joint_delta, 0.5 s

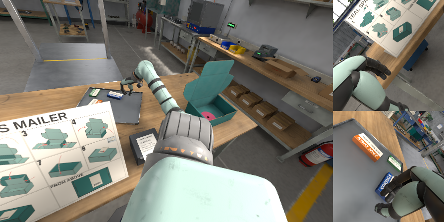R joints 7 48 44 88 93 -102 0, 399 -614 871, 3 0 -100, 100 7 3, 13, tips 13 23 105, 18 49 106, 4 47 105. L joints 16 82 -18 123 113 -46 -21, 415 254 886, 11 -18 -98, -49 85 -21, 62, tips 12 -2 104, 17 -76 105, 4 -77 106. Torso joints 210. Base. Head -76 42. Camera 98 -82 1335, 7 -72 -69, -96 -24 16

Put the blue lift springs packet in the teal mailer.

R487513489500507521499487t500511500i500492500m500495500 L500501501501500500500499t500500500i500501500 B500500500
